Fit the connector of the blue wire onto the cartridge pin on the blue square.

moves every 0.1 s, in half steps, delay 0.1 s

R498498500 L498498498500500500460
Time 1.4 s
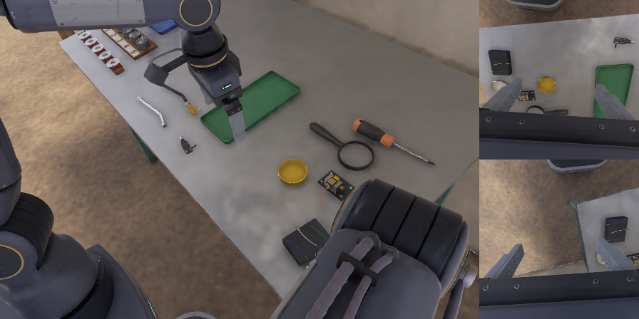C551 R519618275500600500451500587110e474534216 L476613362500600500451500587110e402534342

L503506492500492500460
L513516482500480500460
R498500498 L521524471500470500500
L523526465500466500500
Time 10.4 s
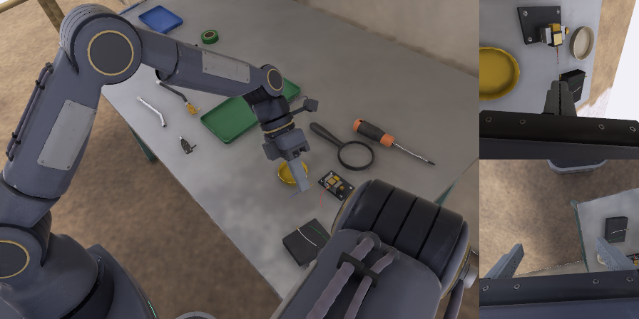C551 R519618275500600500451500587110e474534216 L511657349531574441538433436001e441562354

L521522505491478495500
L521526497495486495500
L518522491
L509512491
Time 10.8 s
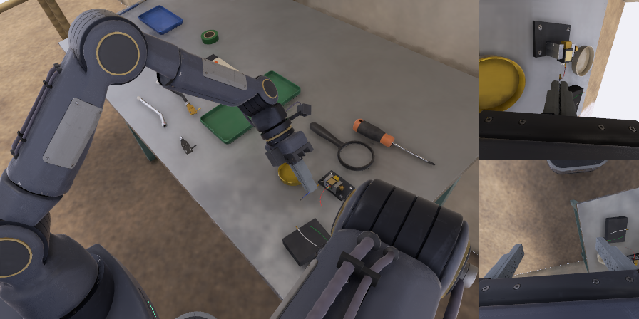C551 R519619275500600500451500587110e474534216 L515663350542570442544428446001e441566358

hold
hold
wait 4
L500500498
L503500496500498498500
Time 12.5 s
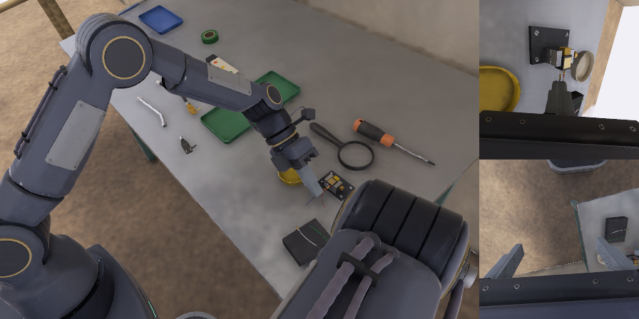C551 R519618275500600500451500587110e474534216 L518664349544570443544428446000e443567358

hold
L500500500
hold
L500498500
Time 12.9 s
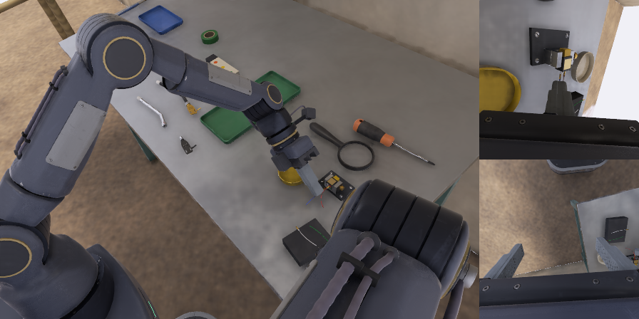C551 R519618275500600500451500587110e474534216 L518664349544570443544428446000e443567358

L502498500
hold
L500500502
L500498502
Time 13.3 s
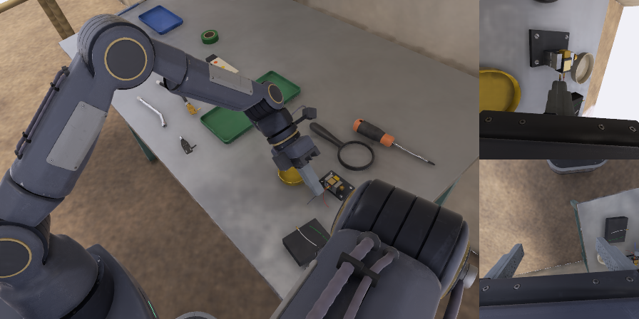C551 R519618275500600500451500587110e474534216 L519664349544570443544428446000e443568358

hold
hold
hold
hold
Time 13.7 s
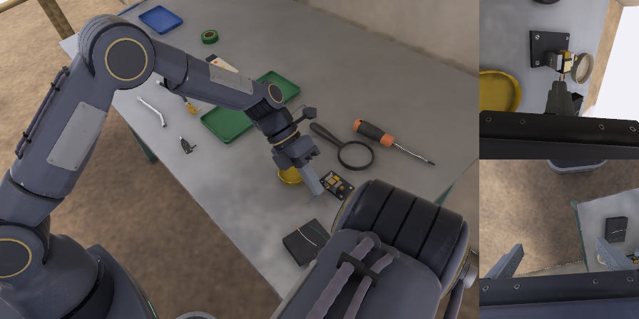C551 R519618275500600500451500587110e474534216 L519664349544570443544428446000e443568358

L500498500
hold
L502498502
hold
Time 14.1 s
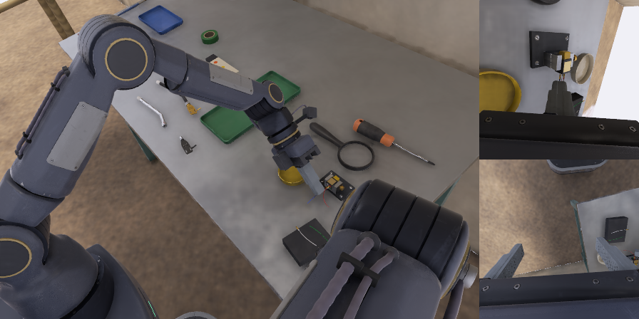C551 R519618275500600500451500587110e474534216 L519664350544570443544428446000e443568358

L502500502
L502500502
L502498502
L502498502
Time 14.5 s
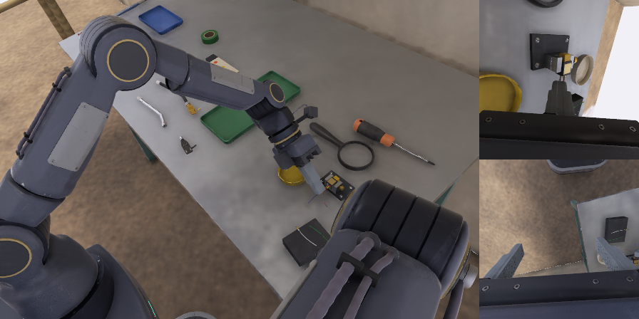C551 R519618275500600500451500587110e474534216 L519664350544570443544428446000e444569358

L502498500
hold
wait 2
L502498502500498498510
hold
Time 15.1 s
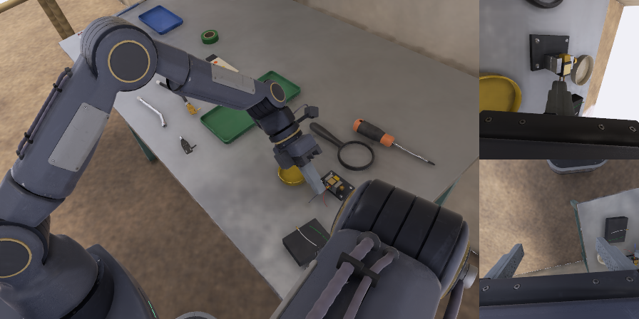C551 R519618275500600500451500587110e474534216 L520664350544570443544428446000e444569358

hold
hold
hold
hold
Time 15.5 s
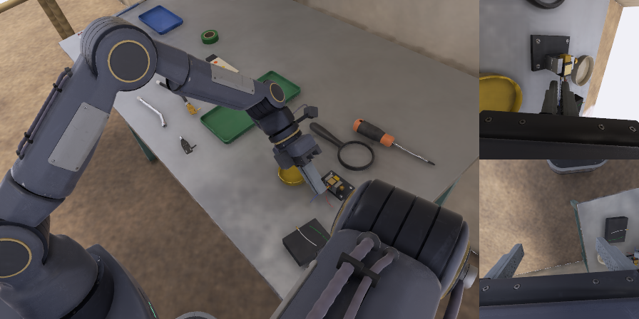C551 R519619275500600500451500587110e474534216 L519665351544570443544428446009e444569358

L498486500
L489474504
L479458507
L472444512
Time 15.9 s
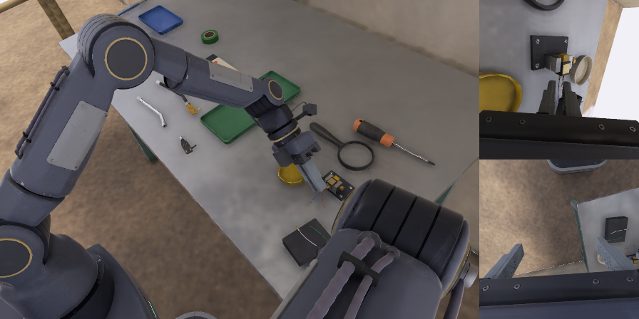C551 R519619275500600500451500587110e474534216 L519662351544569443544428446010e443567358

L474434512
L476438511
L481452507
L487468504
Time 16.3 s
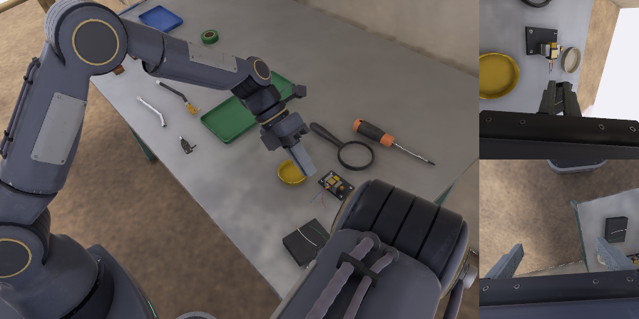C551 R519618275500600500451500587110e474534216 L514650354545569444544428446010e436558356

L493482503
hold
L498496500
hold
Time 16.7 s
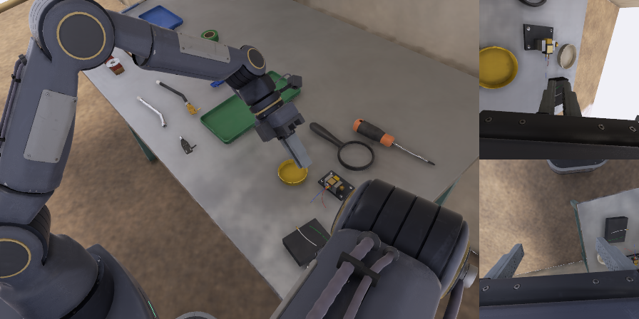C551 R519618275500600500451500587110e474534216 L512646355545569443544428446010e433556356

L498498498
hold
hold
L500500498
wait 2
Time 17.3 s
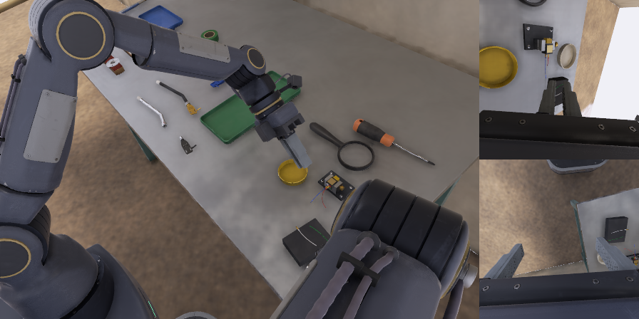C551 R519618275500600500451500587110e474534216 L512646355545569443544428446010e433556356

L498498498
hold
hold
hold
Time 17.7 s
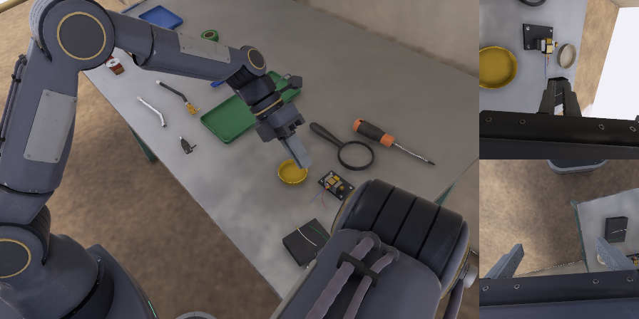C551 R519618275500600500451500587110e474534216 L512646354545569443544428446010e434556356

hold
hold
hold
hold
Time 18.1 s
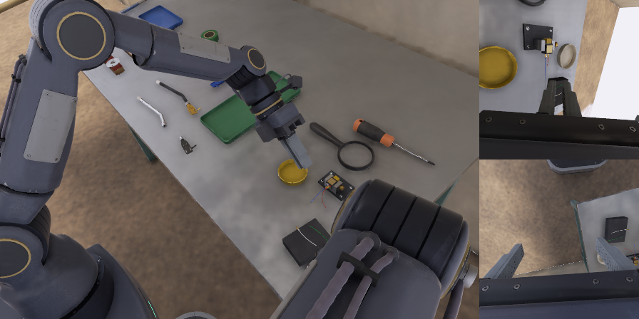C551 R519618275500600500451500587110e474534216 L512646354545569443544428446010e434556356

done
